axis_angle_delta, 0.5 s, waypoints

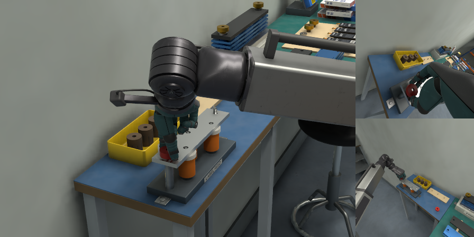R 584 412 98, 1 0 -100, 72 -69 1, 21, tips 5 30 120, 25 65 123, 6 66 123, -8 29 69, -16 31 59. Base. Camera -23 962 575, 65 -61 -45, -70 -71 -4

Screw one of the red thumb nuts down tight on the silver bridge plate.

position: 0.0 0.1 0.0; rotation: -0.03 0.29 -0.96 1.8; gripper: 1.0; thumb: 1.2 0.0 0.0; index: -0.2 -0.2 -0.1; middle: 0.0 0.0 -0.1; ring: 0.0 0.0 -0.2; little: 0.0 0.0 0.2
base: 0.0 0.0 0.0
